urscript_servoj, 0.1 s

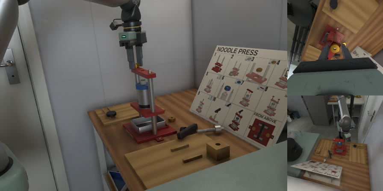R joints 26 25 24 80 -10 76 -109, 579 -90 243, 0 0 -100, 96 29 0, 42. Torso joints 377. Base. Camera 10 -795 395, 61 73 -29, 74 -66 -10
servoj([0.4542, 0.4437, 0.4137, 1.4027, -0.1778, 1.3347, -1.8985])
rq_move(158)
set_torso([0.377])
set_base([0.000, 0.000, 0.0000])

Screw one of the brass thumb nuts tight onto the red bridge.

servoj([0.5150, 0.4561, 0.5025, 1.4031, -0.2163, 1.3398, -2.3345])
set_base([0.000, 0.000, 0.0001])
